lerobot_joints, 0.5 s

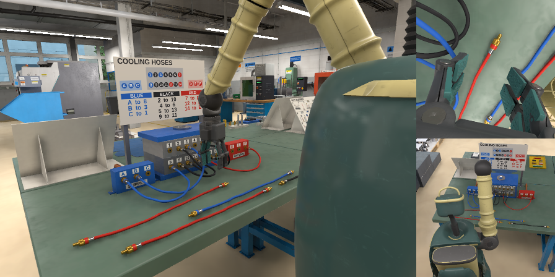R joints 159 -1 -5 124 2 -34 85, 592 -267 113, 0 -3 -100, -100 3 0, 64. Torso joints 549. Base. Camera 73 458 391, 59 -78 -21, -80 -59 -3
{"j1.pos": 158.7, "j2.pos": -1.1, "j3.pos": -5.5, "j4.pos": 124.3, "j5.pos": 2.0, "j6.pos": -34.5, "j7.pos": 85.4, "grip.pos": 57, "t1.pos": 548.9, "forward.pos": 0.0, "left.pos": 0.0, "turn_left.pos": 0.0}

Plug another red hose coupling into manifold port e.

{"j1.pos": 153.1, "j2.pos": -3.8, "j3.pos": -7.3, "j4.pos": 125.0, "j5.pos": 9.9, "j6.pos": -29.5, "j7.pos": 95.1, "grip.pos": 57, "t1.pos": 549.6, "forward.pos": -0.1, "left.pos": 0.0, "turn_left.pos": 0.0}
